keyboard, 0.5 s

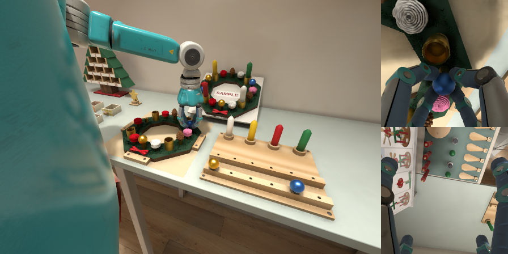R 512 -92 -59, 0 100 0, -55 0 83, 126, tips 0 -73 123, 72 0 123, 0 72 123, -72 0 123. L -1 273 482, 0 100 0, 72 0 69, 21, tips 0 17 122, 17 0 123, 0 -18 123, -17 0 123. Base. Head 57 31. Camera 315, 0 51 86, 100 0 0

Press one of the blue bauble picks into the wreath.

L> d1 r22 s2 e1 z13 thumb 0 11 2 index 12 0 2 middle 0 -12 3 ring -13 0 3
